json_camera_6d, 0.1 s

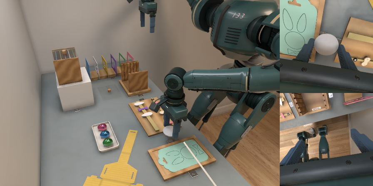R 37 -332 1035, 1 85 53, -36 -49 79, 110. L 114 132 758, 0 85 53, -37 -49 79, 56. Base. Camera 575, -1 -85 -53
{"right": {"position": [0.037, -0.332, 1.035], "rotation": [-0.932, 0.202, -0.302, -0.363, -0.493, 0.791], "gripper": 0.110}, "left": {"position": [0.114, 0.132, 0.758], "rotation": [-0.930, 0.196, -0.312, -0.369, -0.494, 0.787], "gripper": 0.056}, "base": [0.000, 0.000, 0.000]}

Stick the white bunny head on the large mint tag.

{"right": {"position": [0.037, -0.332, 1.035], "rotation": [-0.932, 0.202, -0.302, -0.363, -0.493, 0.790], "gripper": 0.110}, "left": {"position": [0.147, 0.157, 0.725], "rotation": [-0.929, 0.199, -0.311, -0.369, -0.492, 0.789], "gripper": 0.052}, "base": [0.000, 0.000, 0.000]}
